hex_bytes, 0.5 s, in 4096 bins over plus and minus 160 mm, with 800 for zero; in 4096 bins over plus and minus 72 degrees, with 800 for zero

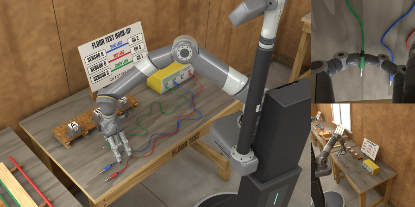R -207 1245 1211, 1 100 -1, 60 -1 -80, 6, tips 0 -17 157, 30 107 171, 0 12 159, -30 113 167. Base. Camera 1278, 0 63 77, 100 0 0

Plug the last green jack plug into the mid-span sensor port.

B6F68F61A74D7BEB4DFFF80080080080080080080080080080078983A800800800
